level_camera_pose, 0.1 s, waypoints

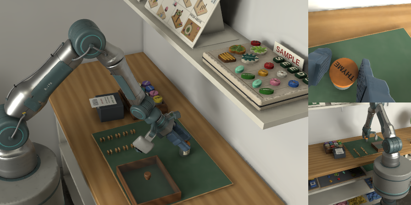R 138 1136 1382, 70 71 -11, -16 1 -99, 45. Base. Camera 1201, 0 56 83, 100 -1 0
R534784596570571489484501401045 B500500500

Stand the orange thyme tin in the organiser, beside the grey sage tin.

R535784595570571488482501402037
